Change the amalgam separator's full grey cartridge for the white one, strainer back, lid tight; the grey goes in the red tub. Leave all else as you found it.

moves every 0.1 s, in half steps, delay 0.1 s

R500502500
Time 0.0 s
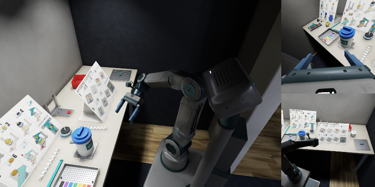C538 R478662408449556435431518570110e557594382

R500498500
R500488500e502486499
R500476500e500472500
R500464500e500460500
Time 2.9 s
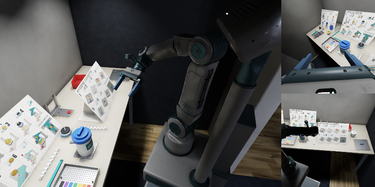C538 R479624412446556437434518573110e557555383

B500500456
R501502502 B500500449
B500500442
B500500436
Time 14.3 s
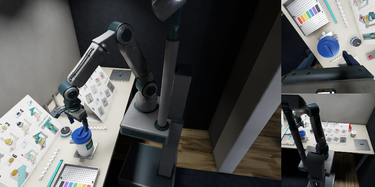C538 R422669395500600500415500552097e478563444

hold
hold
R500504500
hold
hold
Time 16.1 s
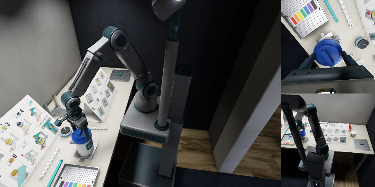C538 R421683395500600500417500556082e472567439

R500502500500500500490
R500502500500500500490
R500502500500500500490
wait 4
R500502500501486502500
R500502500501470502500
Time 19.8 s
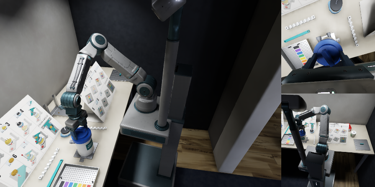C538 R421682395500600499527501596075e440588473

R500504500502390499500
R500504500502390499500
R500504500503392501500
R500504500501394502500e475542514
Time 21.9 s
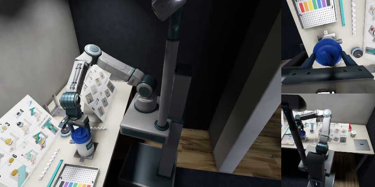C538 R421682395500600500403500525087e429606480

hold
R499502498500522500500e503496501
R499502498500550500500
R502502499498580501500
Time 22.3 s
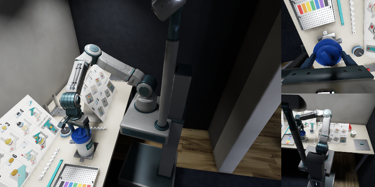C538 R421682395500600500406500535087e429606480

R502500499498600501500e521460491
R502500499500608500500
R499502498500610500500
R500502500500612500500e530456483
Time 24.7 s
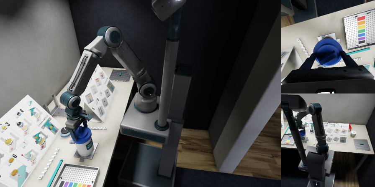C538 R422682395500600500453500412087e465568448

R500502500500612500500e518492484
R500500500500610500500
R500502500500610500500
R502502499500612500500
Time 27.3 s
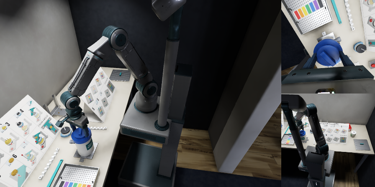C538 R422682395501600500409501542075e472567440

R500500500501420502500
R498500501501400502500e485502524
R498500501501390502500
R498500501498386501500
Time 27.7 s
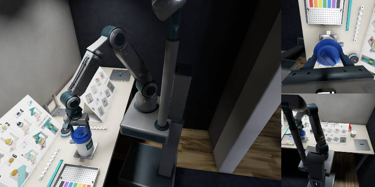C538 R422682395501600500400501492075e470567442

R497500499498386501500
R497500499501386502500
R497500499501386502500
R497500499501386502500e480506528
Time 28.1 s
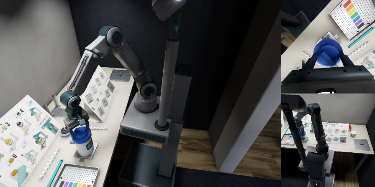C538 R422682395500600500447501415075e465568448

R497500499500386500500
R496500498500386500500
R496502498500386500500
R496502498499386503500
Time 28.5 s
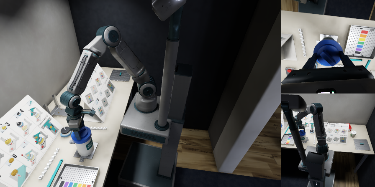C538 R422682395501600500526500403075e460570454

R496502498499386503500e474516534
R498502497500388500500
R498502497500388500500
R498502497500386500500
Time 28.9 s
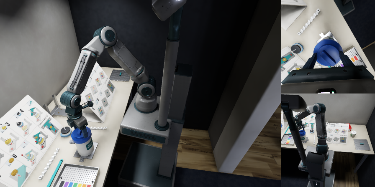C538 R422681395500600500588500452075e454574460

R498502497500386500500
R498502497500386500500e465530535
R499502496500386500500
R499502496500386500500
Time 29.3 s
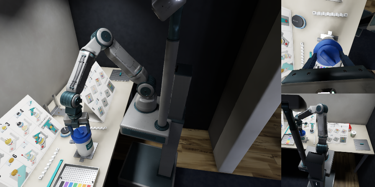C538 R422681395500600500595500532075e448580467

R499502496500386500500
R499502496500386500500e461542532
R501502497500386500500
R501502497502386499500
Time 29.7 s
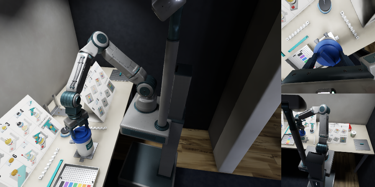C538 R421681395500600500551500586075e442585472

R501502497502386499500
R501502497502386499500e468546521
R501502497502386499500
R501502497502388499500
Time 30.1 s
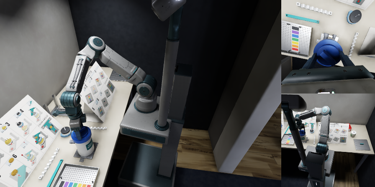C538 R421681395500600500462500592075e434597478

R502500499500400500500e477540513
R502500499500416500500
R502496499500436500500
R502492499500456500500
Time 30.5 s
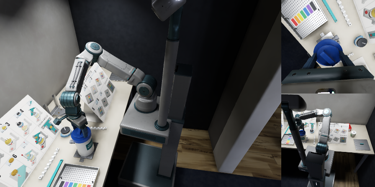C538 R421680395500600500415500553075e431603480

R502494499500476500500
hold
hold
hold
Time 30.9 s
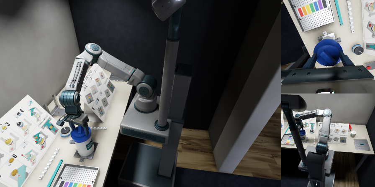C538 R422679395500600500406500534075e430604481

hold
R500494500
R503482501500502500500
R514464510500514500500
R531456523500526500500e528464525
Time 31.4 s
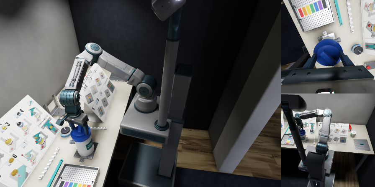C538 R422677395500600499407501535075e432602482

R551464541503536501500e538456537
R565480553502538499500
R571492558502540499500
R573504557500540500500
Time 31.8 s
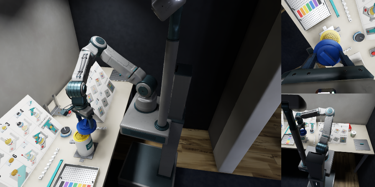C538 R431670402500600500416500555075e438595488

R568524553500540500500
R559544547500540500500
R543566534502540499500
R530582521502540499500e501494490
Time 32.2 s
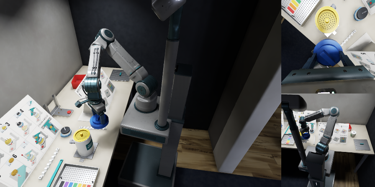C538 R446675415499600500439500579075e449586496

R516590506500540500500e485502474
R507592500500540500500e477506465
R504594499500540500500e470512458
R502592499498540501500e466520455
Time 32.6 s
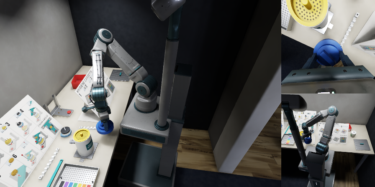C538 R449692417500600500461500592075e446587491

R500582500498536501500e467524460
R500570500500530500500e468526466
R500554500500518500500e474526474
R499538498e482520483
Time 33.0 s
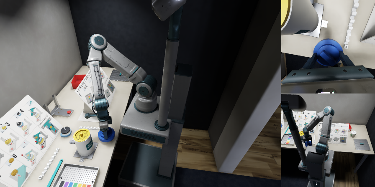C538 R449709417501600500486500599075e438593482

R501524497e489514490
R502516499501500502517
hold
hold
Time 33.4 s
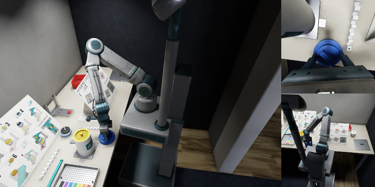C538 R449715417500600500489500599089e434597479

hold
hold
hold
R500464500
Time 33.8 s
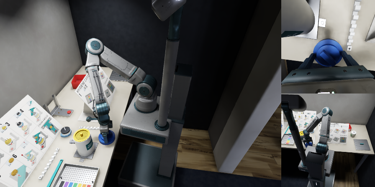C538 R449715417500600500489500599092e434597479

R499424498498500501486
R494402494498498508500e569428536
R485400488496494517480e575432530
R475400476495492522500e575436523
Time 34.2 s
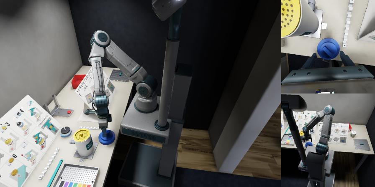C538 R448699416496600499488500599066e443587483

R470404469496492524489e568446516
R463418462495492525500
R454436456494490528491
R448454450493490533500
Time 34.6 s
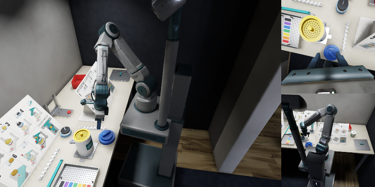C538 R441681410479598495482501598045e457576486

R446470447491488534491
R447486448493490533500
R449494452492490532496e500490457
R458500461493492526500e493498464
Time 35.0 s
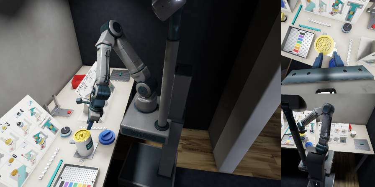C538 R428675399455588487473501596032e461570476

R471502474496494519500e491502475
R486504485e497502488
Re501500497
R499502498498500501500
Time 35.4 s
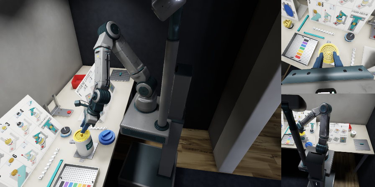C538 R424675395448584484471500596032e460571473

hold
hold
R492530498
R483556496
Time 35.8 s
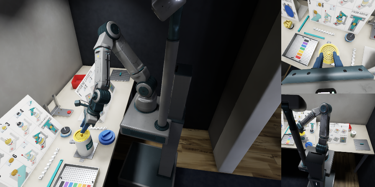C538 R424676395447583483471500596032e458572472

R482558495
R487538494
R496518498
R499508498
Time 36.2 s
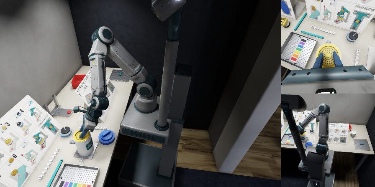C538 R421685394448584484471500596032e450578470

hold
R502502499500500500468
R500502500
hold
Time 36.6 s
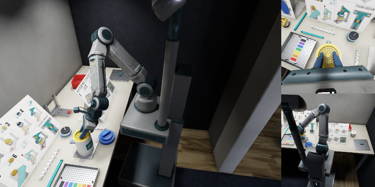C538 R421685394448584484471500596015e450578469

hold
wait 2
R502486499
R505468497e528476510
R528452484501494502500e542466506
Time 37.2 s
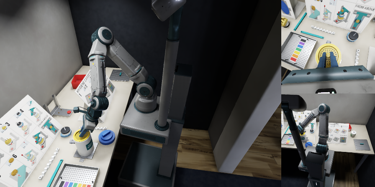C538 R421684394448584484471500596013e451577470

R551450469501490502500e547464496
R576468455500488500500
R589494447502488499500
R584532450502488499500
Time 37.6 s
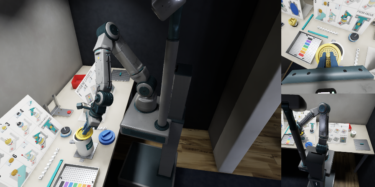C538 R430674389448583481465500594013e459571468

R570562457500488500500e459532429
R545590471500486500500e434556431
R525604484499486498500e424572438
R510612493499488498500e422584446
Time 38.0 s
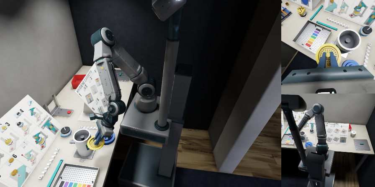C538 R445688380450584476456499590013e448581451

R503610498500488500500e426592453
R501600497500488500500
R501584497500490500500
R502562499
